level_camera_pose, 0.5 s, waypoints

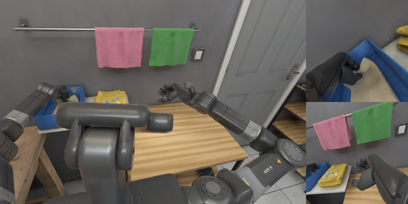R 63 412 633, -80 56 21, 6 -27 96, 34, tips 15 22 124, 21 71 126, 4 71 125, -13 72 122, -27 74 109. L -481 564 771, -7 96 28, 23 29 -93, 0, tips 17 -33 124, 22 -50 126, 2 -47 126, -13 -47 122, -28 -49 109. Base. Camera 731, 4 58 81, 100 -6 0
R516603408420556521506473596034t500500500i500500500m500500500r500500500l500500500 L380641443493596528523529407000t500500500i500500500m500500500r500500500l500500500 B500500500

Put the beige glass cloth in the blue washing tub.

R516603408420556521506473596035t500499500m500501500 L380642443493596528523529407040t499516500i499475500m502473499r501476500l500476500
